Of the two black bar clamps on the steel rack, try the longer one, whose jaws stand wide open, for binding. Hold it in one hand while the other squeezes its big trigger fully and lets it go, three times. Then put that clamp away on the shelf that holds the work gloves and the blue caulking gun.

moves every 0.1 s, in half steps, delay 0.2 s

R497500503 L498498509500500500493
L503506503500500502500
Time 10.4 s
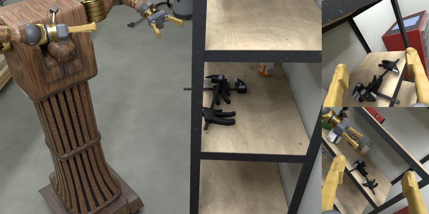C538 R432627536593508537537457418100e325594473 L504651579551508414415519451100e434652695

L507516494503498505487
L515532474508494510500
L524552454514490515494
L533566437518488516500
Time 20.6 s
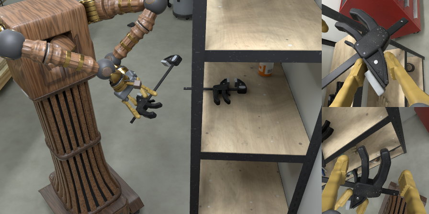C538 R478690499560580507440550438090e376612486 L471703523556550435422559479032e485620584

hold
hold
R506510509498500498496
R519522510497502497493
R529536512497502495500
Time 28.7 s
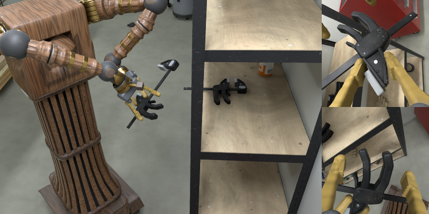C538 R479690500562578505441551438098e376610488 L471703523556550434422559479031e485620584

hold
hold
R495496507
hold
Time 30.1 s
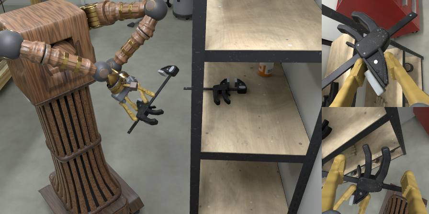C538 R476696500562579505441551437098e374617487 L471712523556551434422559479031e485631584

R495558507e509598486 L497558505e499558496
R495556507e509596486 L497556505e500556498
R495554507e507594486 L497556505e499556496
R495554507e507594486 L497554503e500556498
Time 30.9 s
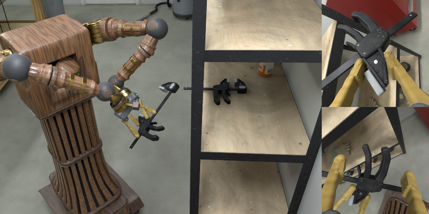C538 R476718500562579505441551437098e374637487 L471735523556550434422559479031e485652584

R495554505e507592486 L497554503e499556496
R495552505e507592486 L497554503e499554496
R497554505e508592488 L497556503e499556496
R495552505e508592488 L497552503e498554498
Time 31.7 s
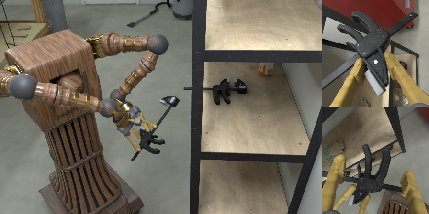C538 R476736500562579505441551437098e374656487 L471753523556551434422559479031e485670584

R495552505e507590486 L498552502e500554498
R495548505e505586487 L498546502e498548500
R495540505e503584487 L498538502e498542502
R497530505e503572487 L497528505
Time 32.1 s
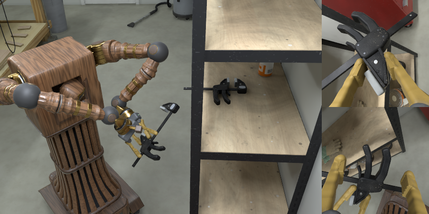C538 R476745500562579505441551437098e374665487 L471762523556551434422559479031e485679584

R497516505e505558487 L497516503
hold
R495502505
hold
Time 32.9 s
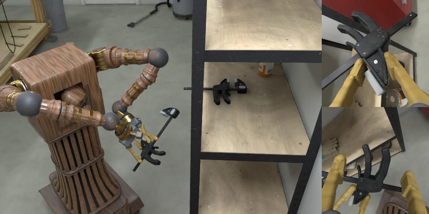C538 R476750500562579505441551438098e373670487 L472767523556551434422559479031e485684584

R448476504 L570546503492486518500
R435472502 L589558505488482521500
R428472500 L597562505487482523500
R426478500 L602564506487480523500
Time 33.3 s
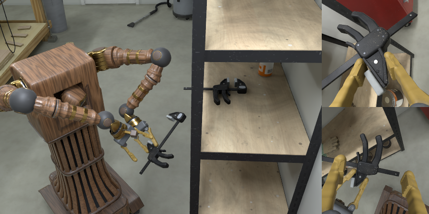C538 R468746499562578505441551437098e368664486 L482774523555553436418549471031e489688592

R424486501 L601566504489480525500
R422496501 L601566504489480525500
R420502502 L601564504489480525500
R418508502500500502500 L602564506487480523500
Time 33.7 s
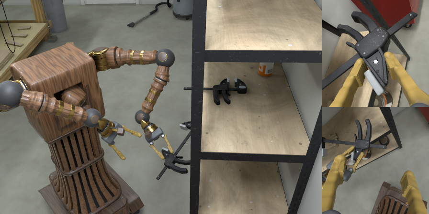C538 R456743498562578505441551438098e358656485 L500786522553557437415532458031e493696602

R419510504 L601564504487480523500
R419514504 L601566504489480523500
R421512503 L599564504491480523500
R429512504 L595564503492484520500
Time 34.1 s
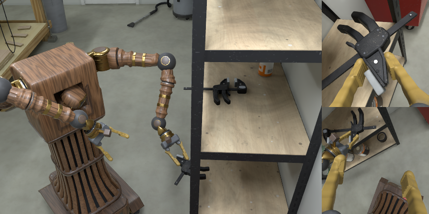C538 R443744497562579505441551437098e349652483 L518798522550561438417515447031e494705607

R441512503e475512481 L588566501493486514500
R462510506e495506495 L576566499495492507500
R479508507e511502504 L564566500
Re520500506 L543558501
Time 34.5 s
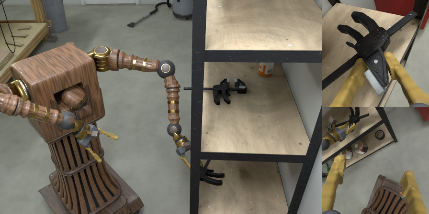C538 R434745496562578505441551438098e340655478 L534810522548563439420502440031e493717606

L528550504
L511538504
L501524504
R494504508 L497510503
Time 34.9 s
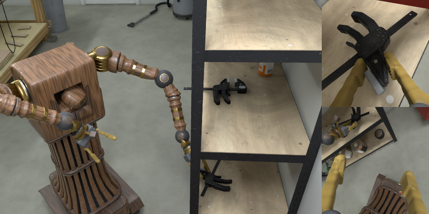C538 R433745496562579505441551438098e340654478 L540820522548563439420502440031e489728603

hold
hold
hold
L497496505504500499500
hold
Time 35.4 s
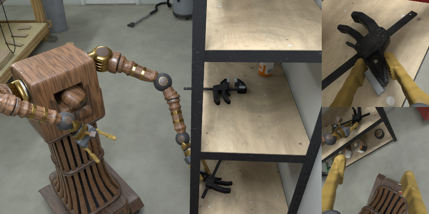C538 R433745496561579505440551438098e340654478 L540822522548563439420502439031e489730603

hold
R495506507
hold
hold
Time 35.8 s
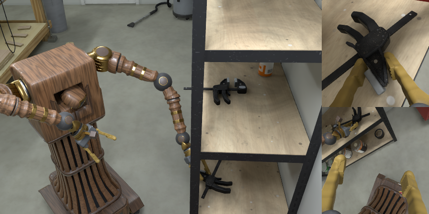C538 R433745496561579505441551438098e340654478 L540822522548564439420502439031e489729602

hold
L497500503
L497504503503500495500
L497512503505498495500
L497514505505498493500
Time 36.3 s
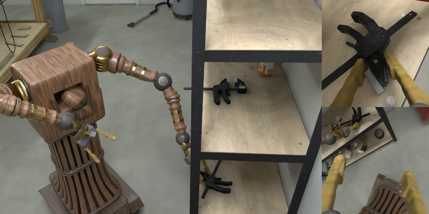C538 R433745496561579505441551438098e340655478 L540822521548564440420502439031e488730602

L497514505505500495500
L497512505503500497519
L497506505
hold
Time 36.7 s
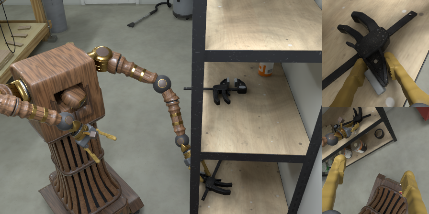C538 R433745496561579505440551438098e340655478 L541825521549564441421505439033e487732600

hold
hold
L493492506
L488484511500500500510
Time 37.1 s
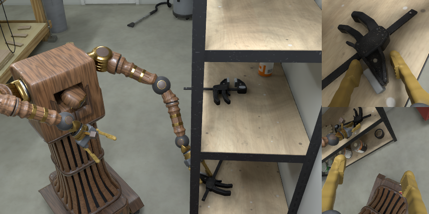C538 R433745496562579505441551438098e340655478 L541826522550564441421506439050e487733600

L482470520
L474456530500500500524
L461444546
L448434553500500500522
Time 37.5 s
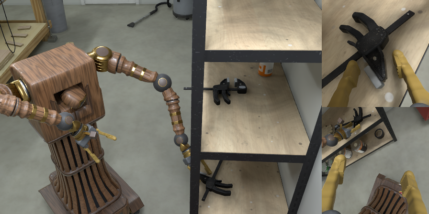C538 R433745496561579505441551438098e340655478 L538822524550564441421506439070e489728603

L430436555
L415444552500500500514e513450532
L401460543e507464523
R495504505 L397470535
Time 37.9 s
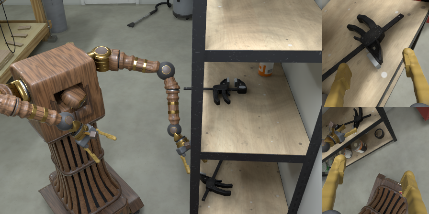C538 R433745496561579505441551438098e340655478 L528812533550564442421506439100e494716614

L412482526
L434488517
L461494511
hold
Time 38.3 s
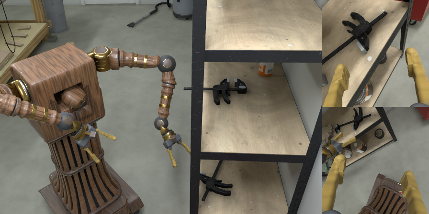C538 R433745496561579505441551438098e340654478 L513808537550564442421506439100e494713618

hold
hold
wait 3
L500498498
hold
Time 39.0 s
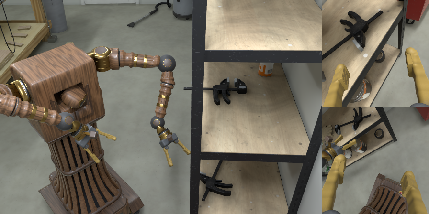C538 R433745496561579505441551438098e340655478 L511808538550564442421506439100e494713618

hold
hold
hold
hold
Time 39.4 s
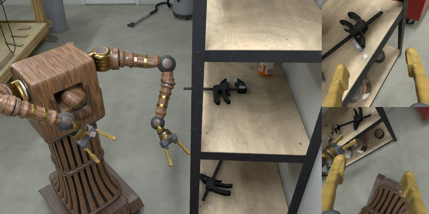C538 R433745496561579505441551438098e340655478 L511808537550564442421506439100e494713618

hold
hold
hold
L498498502
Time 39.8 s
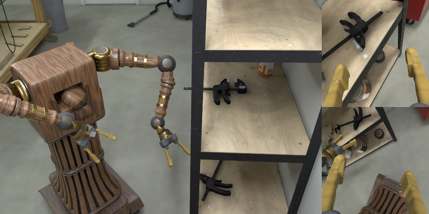C538 R433745496562579505441551438098e340654478 L511807537550564442421506439100e494713618

hold
hold
hold
hold
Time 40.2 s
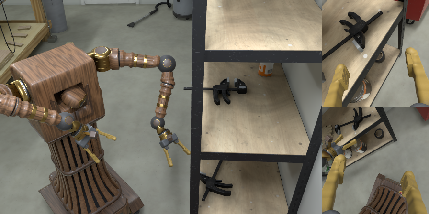C538 R433745496561579505441551438098e340654478 L511807537550564442421506439100e494713618

done
